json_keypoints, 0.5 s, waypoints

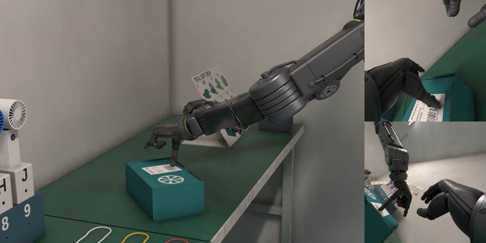R 573 -5 973, 58 73 -36, 6 41 91, 20, tips 13 23 104, 18 56 106, 4 55 105, -11 56 102, -23 58 91. L 633 108 912, 41 -11 -91, -88 23 -42, 55, tips 12 7 104, 12 -84 105, 5 -37 62, -8 -34 56, -18 -33 50. Base. Camera 166 1533 1369, 26 -93 -24, -96 -27 -1
{"right": {"points": [502.7, -92.3, 1016.5, 571.8, -13.5, 954.7, 574.0, 3.0, 991.3], "thumb": [12.6, 22.9, 104.5], "index": [17.6, 56.1, 105.6], "middle": [3.7, 55.3, 105.4], "ring": [-10.6, 56.0, 102.3], "little": [-23.1, 58.0, 91.5]}, "left": {"points": [584.0, 120.2, 1020.6, 600.3, 116.1, 896.0, 666.2, 98.9, 927.8], "thumb": [12.5, 7.4, 104.2], "index": [12.5, -84.2, 105.3], "middle": [5.0, -36.6, 62.4], "ring": [-8.2, -33.6, 55.8], "little": [-18.1, -33.2, 50.2]}, "base": [0.0, 0.0, 0.000]}

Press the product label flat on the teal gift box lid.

{"right": {"points": [502.6, -92.4, 1016.5, 571.7, -13.7, 954.6, 573.9, 2.9, 991.4], "thumb": [12.4, 23.1, 104.4], "index": [17.6, 56.0, 105.5], "ring": [-10.6, 56.4, 102.3], "little": [-23.0, 58.1, 91.4]}, "left": {"points": [581.8, 122.9, 1019.8, 597.5, 118.8, 895.0, 664.3, 101.4, 927.2], "thumb": [12.6, 8.7, 103.7], "index": [12.3, -86.7, 104.3], "ring": [-8.3, -33.6, 55.9], "little": [-17.8, -33.5, 50.3]}, "base": [-0.6, -0.2, -0.001]}
